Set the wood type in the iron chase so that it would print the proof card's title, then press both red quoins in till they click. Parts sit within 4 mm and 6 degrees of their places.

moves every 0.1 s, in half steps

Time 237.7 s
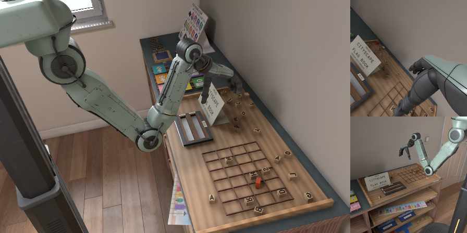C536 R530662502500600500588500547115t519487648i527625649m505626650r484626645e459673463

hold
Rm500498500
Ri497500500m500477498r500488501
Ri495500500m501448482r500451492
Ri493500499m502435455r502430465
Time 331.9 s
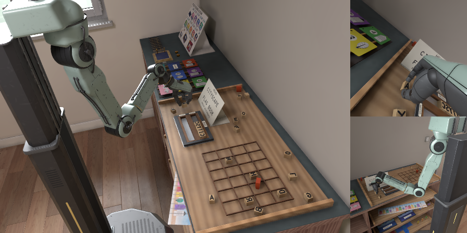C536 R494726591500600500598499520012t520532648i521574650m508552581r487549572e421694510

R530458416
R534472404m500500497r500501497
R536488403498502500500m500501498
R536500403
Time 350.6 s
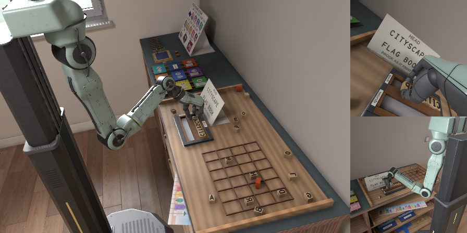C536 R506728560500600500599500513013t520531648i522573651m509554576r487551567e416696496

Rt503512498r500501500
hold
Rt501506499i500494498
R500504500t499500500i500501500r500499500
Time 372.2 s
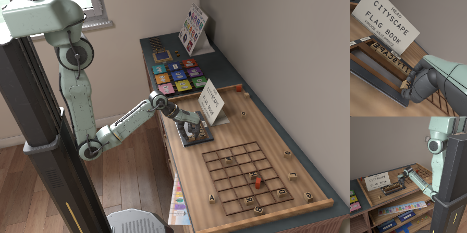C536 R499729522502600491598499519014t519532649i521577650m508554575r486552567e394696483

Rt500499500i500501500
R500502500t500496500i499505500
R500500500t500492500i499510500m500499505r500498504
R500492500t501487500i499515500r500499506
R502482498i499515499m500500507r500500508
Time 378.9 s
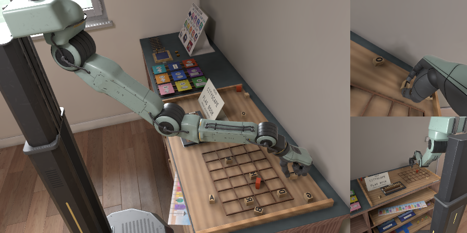C536 R594729453500600500600500503012t520535648i521577650m508554576r486551568e481664470

R480462537500524500500
R470470556500536500500
R465478565500542500500
R462484571500546502500
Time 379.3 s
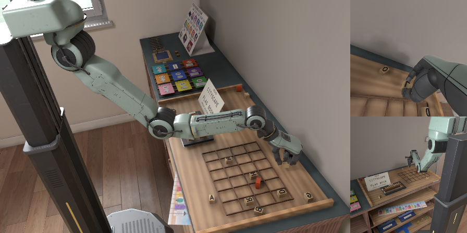C536 R588722464501600500598499478012t519535648i521577650m508555576r486552568e473674479

R459488576500550502500
R456494582500552502500
R453498586500554502500
R453502588500556502500
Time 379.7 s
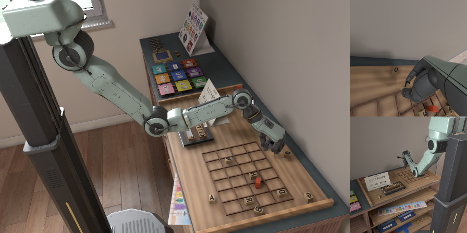C536 R578720481501600501581500442012t519535648i521577650m508555576r486552568e466679492

R453506588500556502500t502511497
R453510588500556502500
R453514588500556502500
R455520586500554502500
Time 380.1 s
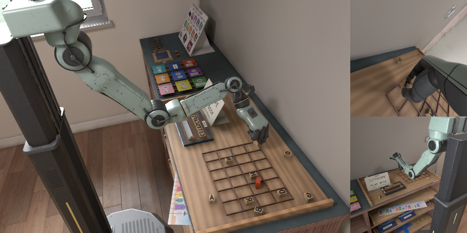C536 R568722500501600500550500413012t520535648i521577650m508555576r486552568e466678504

R456526582499552504500
R465532563499540504500
R479534541500526502500
R489526520502514502500
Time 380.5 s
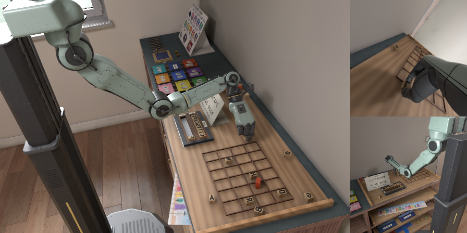C536 R560728514501600499521499402012t520535648i521577650m508555576r486552568e469674513

R497512508
hold
hold
R500502500t502509498i501490497
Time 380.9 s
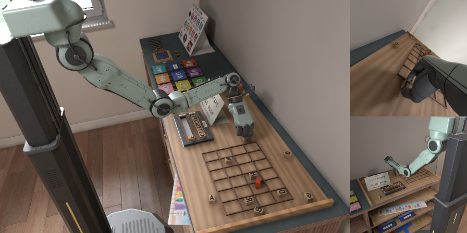C536 R560730515500600500519500402012t520535648i521577650m508555576r486552568e470673513

Rt500504499i500496499
R500502500t499500500i500501500
Rt499499500
Rt500499500i500501500
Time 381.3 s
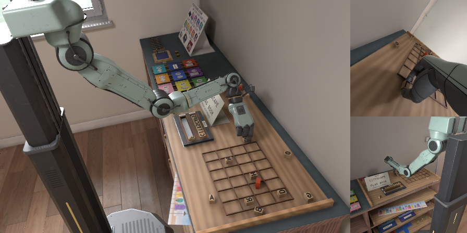C536 R560730515500600500519500402014t520533649i521579650m508555576r486552568e470673513

hold
Rt501498500i500502500
R500496498t500494500i499507500m500499503r500499502
R500488498t500491500i499509500m500498508r500498506
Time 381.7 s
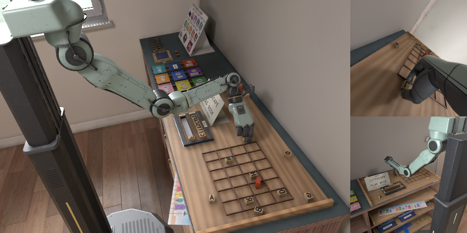C536 R560730515500600500519500402020t520529649i520583650m508554577r486551569e470673513

R500482500t500491500i499510500m500498509r501497508
R500480500t500494500m500499509r501498508
R500482500500496500500m500500506r500499506
R500490500500478500500
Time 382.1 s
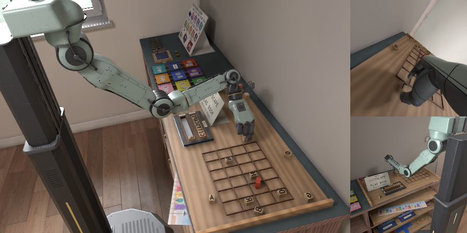C536 R560726515500600500523500403030t520522649i520591650m508552588r487548578e469673513

R500498500500458500500
R500500500500440500500m500500501r500500501
R500500500500426500500
R500500500500422498500
